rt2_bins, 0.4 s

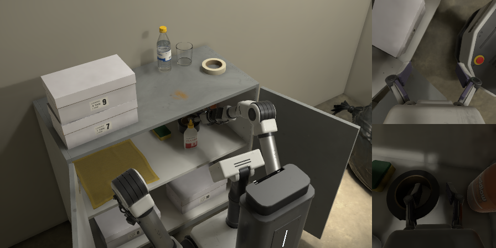R 757 -290 505, 82 21 -53, 24 -97 0, 56. L 374 235 408, 12 -22 -97, -88 -48 0, 96. Camera -625 636 1844, 65 -41 -64, -54 -84 -1

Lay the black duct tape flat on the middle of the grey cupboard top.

0 128 128 128 128 128 128 212 128 128 128 128 128 128 0
